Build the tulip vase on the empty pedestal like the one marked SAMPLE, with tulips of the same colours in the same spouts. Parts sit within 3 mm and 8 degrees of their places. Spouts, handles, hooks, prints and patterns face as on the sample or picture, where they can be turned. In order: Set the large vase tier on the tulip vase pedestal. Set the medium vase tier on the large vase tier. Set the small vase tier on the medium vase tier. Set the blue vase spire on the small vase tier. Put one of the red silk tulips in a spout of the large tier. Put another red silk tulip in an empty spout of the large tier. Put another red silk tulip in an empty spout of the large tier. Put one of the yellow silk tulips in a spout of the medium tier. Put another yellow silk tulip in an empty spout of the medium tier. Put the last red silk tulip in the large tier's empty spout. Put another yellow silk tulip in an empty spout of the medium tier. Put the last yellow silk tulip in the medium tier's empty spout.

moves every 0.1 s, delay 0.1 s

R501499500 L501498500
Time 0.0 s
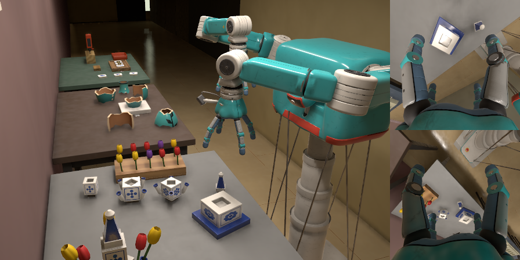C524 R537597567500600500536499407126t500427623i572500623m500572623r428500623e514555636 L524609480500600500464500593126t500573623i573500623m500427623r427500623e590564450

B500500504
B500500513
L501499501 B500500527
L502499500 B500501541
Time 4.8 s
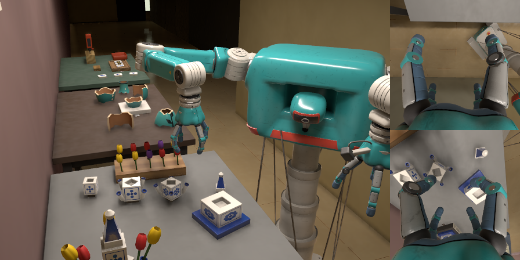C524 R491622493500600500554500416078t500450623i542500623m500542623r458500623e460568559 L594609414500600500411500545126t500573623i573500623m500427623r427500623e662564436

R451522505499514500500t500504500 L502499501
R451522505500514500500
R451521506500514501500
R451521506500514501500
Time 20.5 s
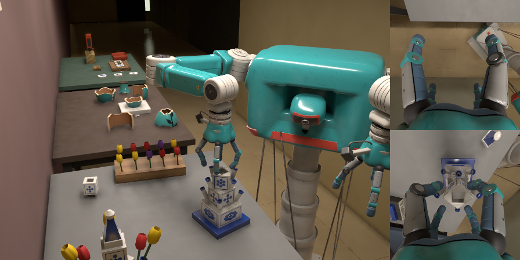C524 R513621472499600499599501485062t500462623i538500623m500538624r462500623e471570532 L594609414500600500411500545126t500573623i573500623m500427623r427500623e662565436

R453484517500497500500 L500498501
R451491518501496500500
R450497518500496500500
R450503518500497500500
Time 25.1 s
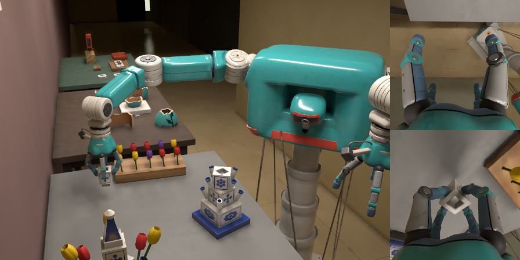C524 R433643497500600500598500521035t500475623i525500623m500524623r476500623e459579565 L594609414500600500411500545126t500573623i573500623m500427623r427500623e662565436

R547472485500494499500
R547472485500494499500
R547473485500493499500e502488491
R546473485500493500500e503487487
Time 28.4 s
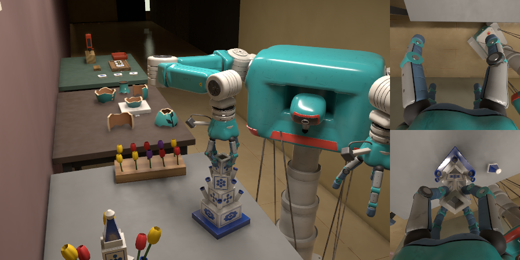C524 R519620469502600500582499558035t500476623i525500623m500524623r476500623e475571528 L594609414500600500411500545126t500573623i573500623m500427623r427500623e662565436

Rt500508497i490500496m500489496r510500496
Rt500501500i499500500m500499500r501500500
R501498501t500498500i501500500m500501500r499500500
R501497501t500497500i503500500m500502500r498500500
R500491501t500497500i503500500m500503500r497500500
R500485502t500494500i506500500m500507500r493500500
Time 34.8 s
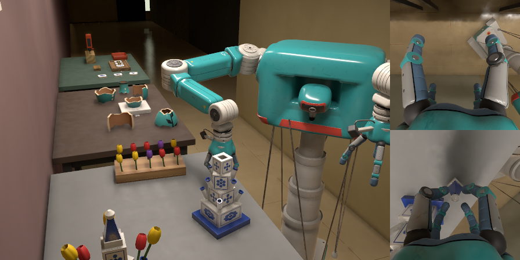C524 R521654507500600501600500492033t500479624i524500623m500526623r477500624e482587566 L607609441500600500411500545126t500573623i573500623m500427623r427500623e676565463

R501516501t500506500i495500500m500496500r506500500
R500509501t500506500i495500500m500496501r506500500
R500503501t500506499i495500500m500495500r506500499
Rt500506500i495500500m500495500r506500500
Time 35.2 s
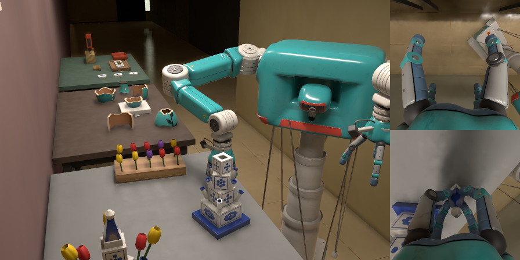C524 R521661506500600500600500492022t500486624i519500623m500521624r483500624e482590566 L607609441500600500411500545126t500573623i573500623m500427623r427500623e676565463

Rt500502499i497500499m500496499r504500499
Rt500506496i491500495m500490495r510500494
Rt500510494i484500492m500484492r516500491
Rt500512493i483500491m500483491r517500490
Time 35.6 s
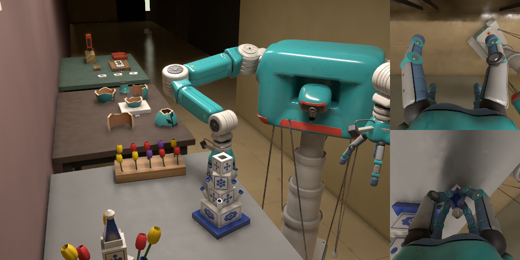C524 R521661506500600500600500492019t500487623i517500623m500520623r485500623e482590566 L607609441500600500411500545126t500573623i573500623m500427623r427500623e676565463

Rt500511494m500484492
R500496501
R500493501
R501486499500499500500
R502479497500498500500
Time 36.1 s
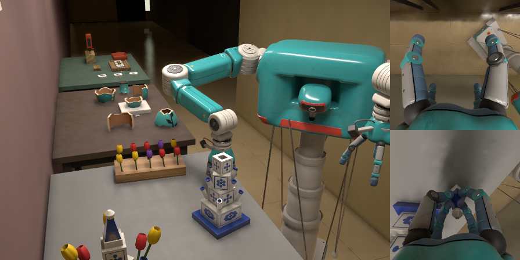C524 R521658506500600500600500493018t500488623i517500623m500519623r485500623e482589566 L607609441500600500411500545126t500573623i573500623m500427623r427500623e676565463

R503469491500495500500
R504458482500490500500
R505451477500486500500
R505449475500485500500
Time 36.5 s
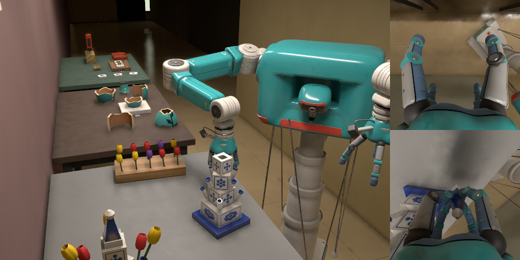C524 R522642499500600500600500506018t500488623i517500623m500519623r485500623e484581561 L607609441500600500411500545126t500573623i573500623m500427623r427500623e676565463

R505449474500485500500e514473479
R505448474500485500500
R505449473500485500500
R504450473500485500500
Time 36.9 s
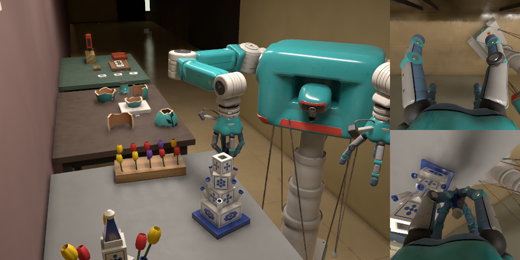C524 R524621488500600500596500528018t500488623i517500623m500519623r485500623e491571552 L607609441500600500411500545126t500573623i573500623m500427623r427500623e676565463

R501451472500484500500
R499454471500484501500
R494465471500486501500
R487481474500488500500
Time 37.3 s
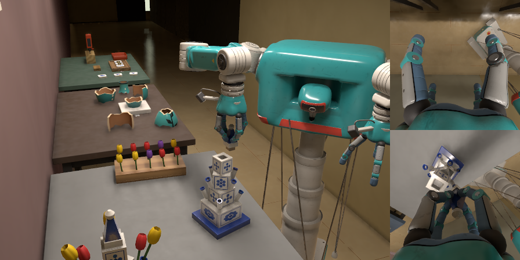C524 R524603475499600500587501549018t500488623i517500623m500519623r485500623e502562543 L608609441500600500411500545126t500573623i573500623m500427623r427500623e676565463

R485495480500491500500
R488505487499495500500
R493507493499497500500
hold
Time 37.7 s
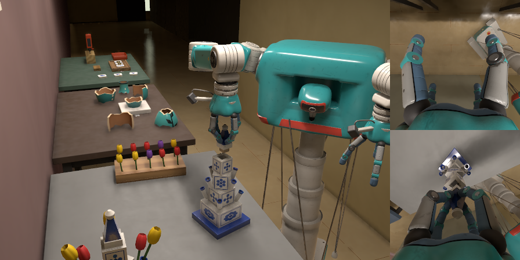C524 R519604468499600500582500557018t500488623i517500623m500519623r485500623e507563539 L607609441500600500411500545126t500573623i573500623m500427623r427500623e676565463

hold
hold
hold
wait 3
R500499502500501501500
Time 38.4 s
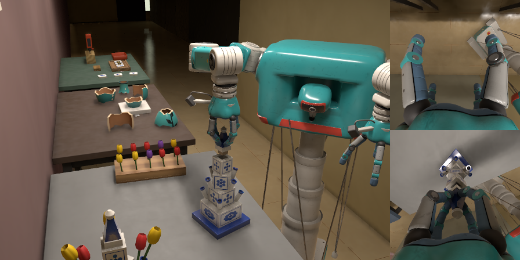C524 R518604468499600500582501557018t500488623i517500623m500519623r485500623e507563539 L607609441500600500411500545126t500573623i573500623m500427623r427500623e676565463

R500501503
R500504502500501501500
R500505501
R501507501
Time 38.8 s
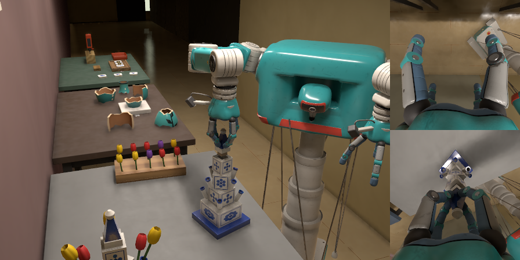C524 R518606469498600500583502556018t500488623i517500623m500519623r485500623e506564539 L607609441500600500411500545126t500573623i573500623m500427623r427500623e676565463

R501507501
R500507502
R500506501
R500503501
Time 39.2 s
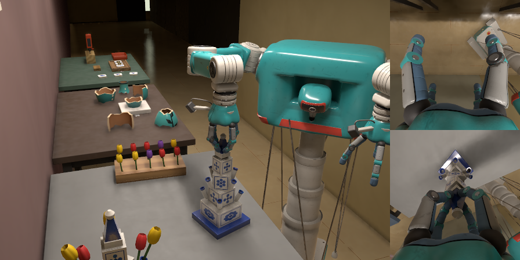C524 R518610469498600500583502556018t500488623i517500623m500519623r485500623e505566540 L607609441500600500411500545126t500573623i573500623m500427623r427500623e676565463

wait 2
Rt500508496i487500494m500488495r512500494
R501498501t500503498i495500498m500496498r504500498
Rt500499500i501500500m500501500r499500500
R501497501t500498500i502500500m500502500r498500500
R501492501t500497500i503500500m500503500r497500500
R501485501t500496500i504500500m500504500r496500500
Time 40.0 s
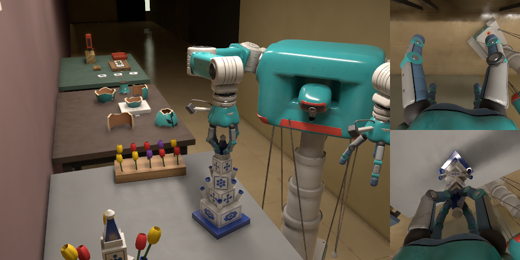C524 R518610469498600500583502556022t500486623i519500623m500521623r483500623e505566539 L607609441500600500411500545126t500573623i573500623m500427623r427500623e676565463

R500474501t500489500i508500500m500508500r491500500e505484500
R498466503i506500500m500505500
R488467510500499500500t500493500m500501500
R478475518500498500500
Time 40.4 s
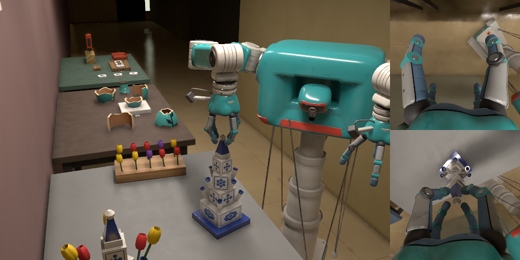C524 R517599469498600500583502556038t500476623i525500623m500527623r476500623e506559541 L608609441500600500411500545126t500573623i573500623m500427623r427500623e676565463

R468485527500497500500m500499500
R464494533500495499500
R465505537500495499500
R469513540500495500500e465507541
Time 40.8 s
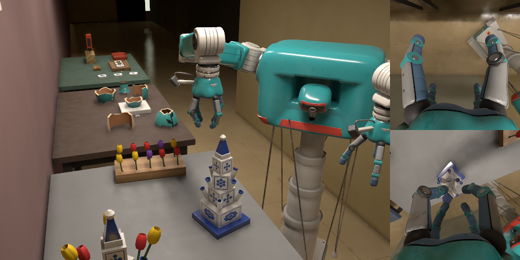C524 R504594481499600500579501561039t500474623i526500623m500526623r474500623e493560553 L607609441500600500411500545126t500573623i573500623m500427623r427500623e676565463

R473519541500496500500e468509543
R476522541500496500500e473509541
R478525540500495500500
R479527540501495500500
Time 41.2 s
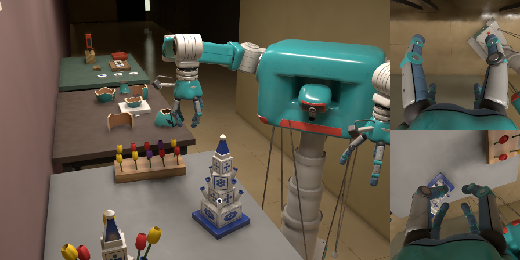C524 R492603498498600499575502566039t500474623i526500623m500526623r474500623e480563571 L607609441500600500411500545126t500573623i573500623m500427623r427500623e676565463

R479527540501496499500
R479527540500496499500
R480527540500496500500
R480527540500496500500
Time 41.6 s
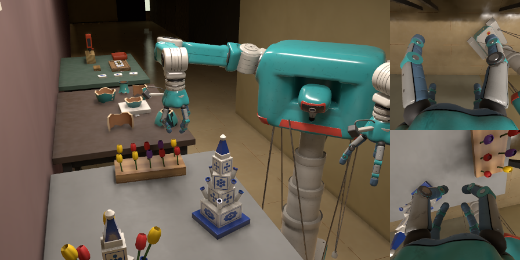C524 R482616515499600500571501571039t500474623i526500623m500526623r474500623e474568589 L607609441500600500411500545126t500573623i573500623m500427623r427500623e676565463

R480527540500495500500
R481528539500495500500
R484529534500496500500
R487529526
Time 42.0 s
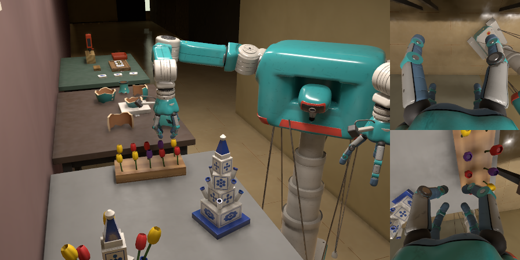C524 R474628531499600500566501575039t500474623i526500623m500526623r474500623e473569605 L607609441500600500411500545126t500573623i573500623m500427623r427500623e676565463

R492524515500499500500
R497517506
R500508502
hold
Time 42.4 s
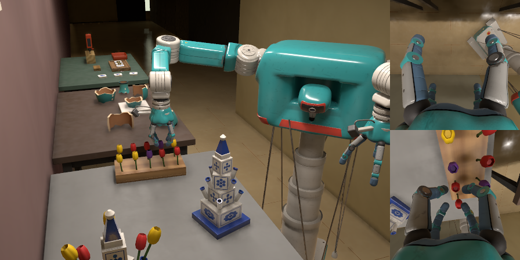C524 R471638536499600500565501576039t500474623i526500623m500526623r474500623e473571608 L607609441500600500411500545126t500573623i573500623m500427623r427500623e676565463

hold
hold
R499505500501499499500t500505500i495500500m500495500r505500500
R498512501e499503495
R498518501t500505500i495500500m500495500r505500500e499505496
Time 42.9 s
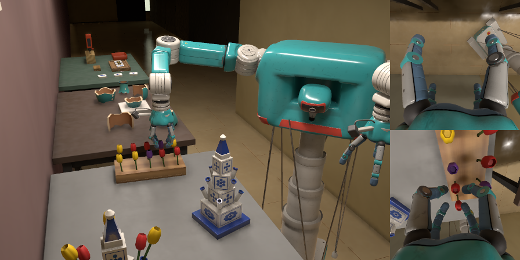C524 R471640536500600501564499577034t500477623i524500623m500524623r476500623e472572608 L608609441500600500411500545126t500573623i573500623m500427623r427500623e676565463

R499519501t500505500i495500500m500495500r506500500e499507496
R501514501t500505500i495500500m500495500r505500500e500505499
R500505500t500505500i494500500m500495500r506500500
Rt500505500i494500500m500495500r506500500
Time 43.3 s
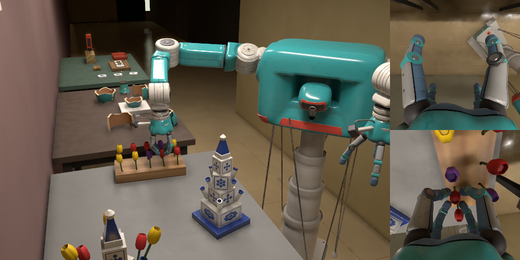C524 R470647537500600501564499577022t500483623i519500623m500519623r482500623e472574606 L607609441500600500411500545126t500573623i573500623m500427623r427500623e676566463

Rt500505500i494500500m500495500r506500500
Rt500501499i497500498m500497499r503500498
R501499501t500503498i494500497m500495497r506500497
Re500496499 Le501495500
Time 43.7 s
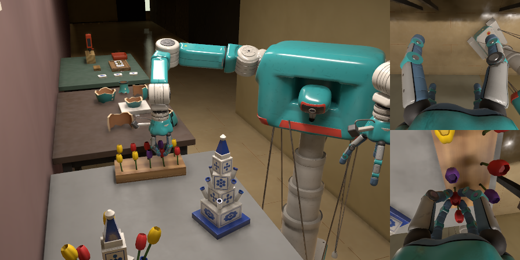C524 R470647537500600501564499577018t500485624i516500624m500517624r484500624e472574606 L608609441500600500411500545126t500573623i573500623m500427623r427500623e676565463

R501496501i495500498r505500498
R500492501
R500487501
R501481499
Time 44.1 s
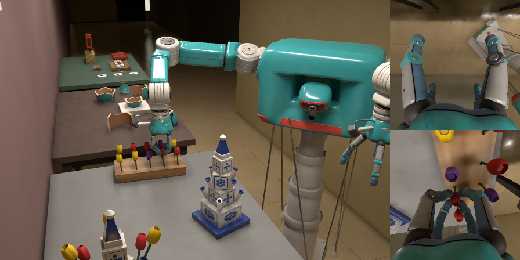C524 R470645537500600501564499577017t500485623i516500624m500516623r485500624e472572607 L608609441500600500411500545126t500573623i573500623m500427623r427500623e676564463

R509479495498500500500
R517478488496500501500
R526480480494500501500
R534483474493500501500
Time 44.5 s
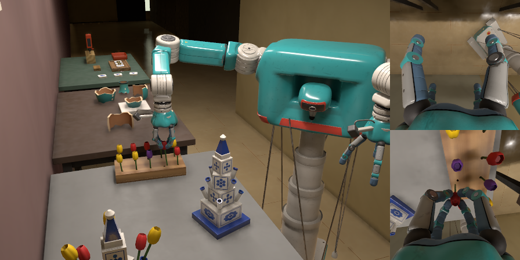C524 R475637533499600497564503577017t500485623i516500623m500516623r485500624e473570606 L607609441500600500411500545126t500573623i573500623m500427623r427500623e676564463

R538484471492500502500
R539483470491500502500
R539483470491500501500e501498477
R539484470491500501500
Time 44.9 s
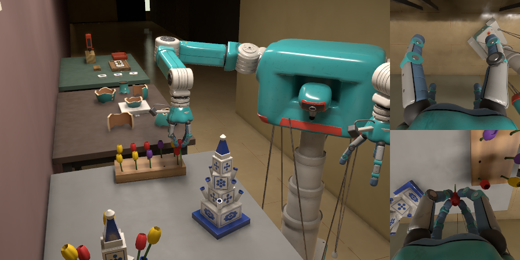C524 R491630520497599484564514576017t500485623i516500623m500516623r485500624e473570597 L607609441500600500411500545126t500573623i573500623m500427623r427500623e676564463

R538484471491500502500
R539484471491500501500
R538483470491500501500
R538484471492500501500
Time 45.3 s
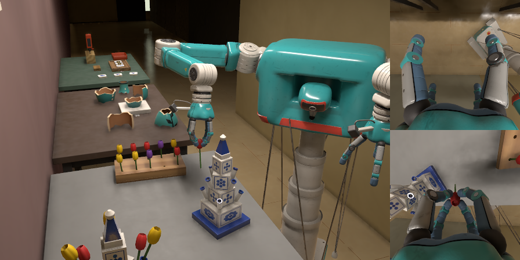C524 R508624507496596472563524573017t500485623i516500623m500516623r485500624e475570583 L607609441500600500411500545126t500573623i573500623m500427623r427500623e676564463

R536486473492500502500
R531488476493500501500t500502499m500497499
R522494482495500501500
R512499488497500501500
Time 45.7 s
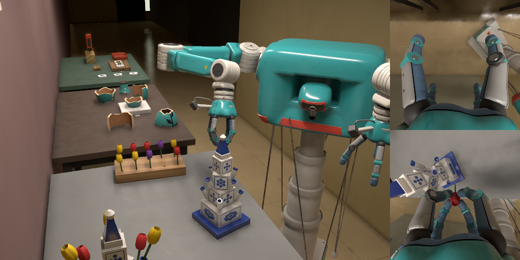C524 R522619495494592462563533570017t500485623i515500623m500516623r485500624e479571571 L608609441500600500411500545126t500573623i573500623m500427623r427500623e676564463

R505500495498500500500
hold
R500499501
hold
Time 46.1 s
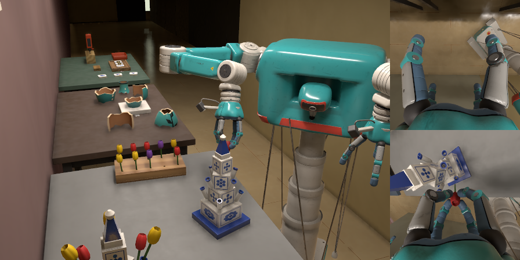C524 R524619493494591460563535570017t500485623i515500623m500516623r485500624e480572569 L607609441500600500411500545126t500573623i573500623m500427623r427500623e676564463

hold
hold
R499502502499502505500
R497505502499504508500
R499506500499503506500
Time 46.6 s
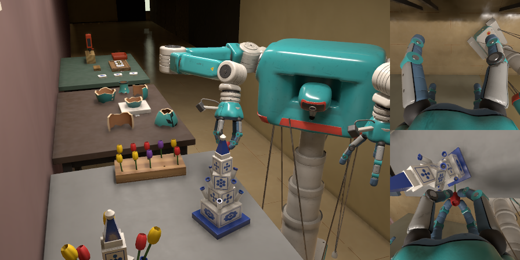C524 R523620493489591460562538568017t500485623i515500623m500516623r485500624e480572568 L607609441500600500411500545126t500573623i573500623m500427623r427500623e676564463

R500507498
R499509497
R499510496
R500511496
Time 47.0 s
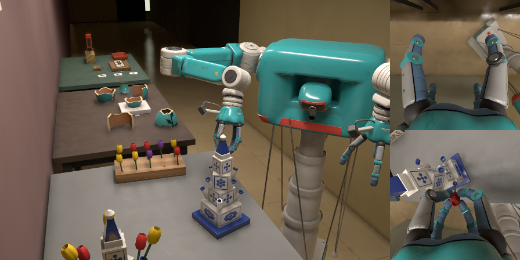C524 R523624492485590459562541567017t500485623i515500623m500516623r485500624e481574566 L607609441500600500411500545126t500573623i573500623m500427623r427500623e676564463

R500511495
R499509496
R500506497
R500503499
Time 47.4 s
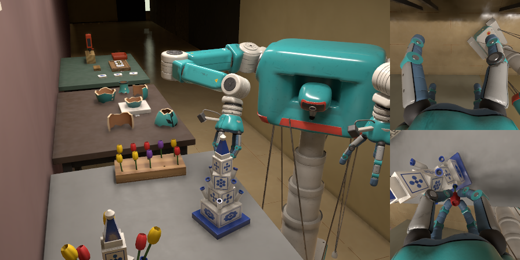C524 R522629490485590459562540567017t500485623i515500623m500516623r485500624e482577565 L607609441500600500411500545126t500573623i573500623m500427623r427500623e676564463

hold
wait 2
Rt500501500i498500499m500499500r502500499
R501499500t500499500i499500500m500499500r501500500
Rt500498500i502500500m500501500r498500500
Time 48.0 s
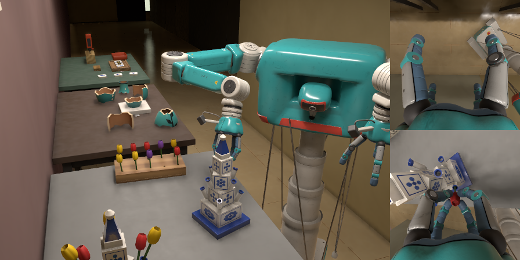C524 R522630489485590459562541567018t500485623i516500623m500517623r485500624e482577565 L607609441500600500411500545126t500573623i573500623m500427623r427500623e676564463

R501497502t500497500i503500500m500503500r497500500
R502491505t500496500i504500500m500504500r496500500
R502485508500501500500t500493500i508500500m500508500r492500500
R497483515502502499500t500492500i508500500m500507500r491500500
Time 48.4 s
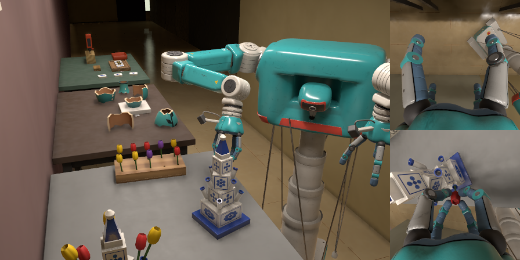C524 R523628490485590459562540567025t500481623i519500624m500520623r481500624e481575566 L607609441500600500411500545126t500573623i573500623m500427623r427500623e676564463

R489485523504505498500
R478491532506508496500m500503500e489487528
R470498540508511494500
R466504543509512493500
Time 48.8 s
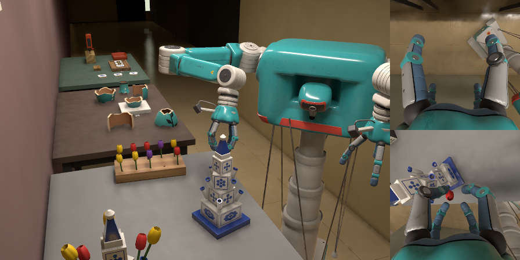C524 R516623501486593467570533563038t500474623i526500624m500526623r474500624e477570577 L607609441500600500411500545126t500573623i573500623m500427623r427500623e676564463

R464507544510513493500
R464508544510513494500
R465508543510513494500
R465509543510513493500
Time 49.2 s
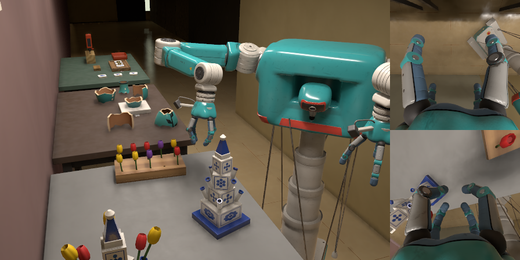C524 R500627520490598483584517552038t500474623i526500624m500526623r473500624e473569596 L607609441500600500411500545126t500573623i573500623m500427623r427500623e676564463

R465510542510513493500
R468513539509511494500
R474516533507509495500
R484518520504506497500
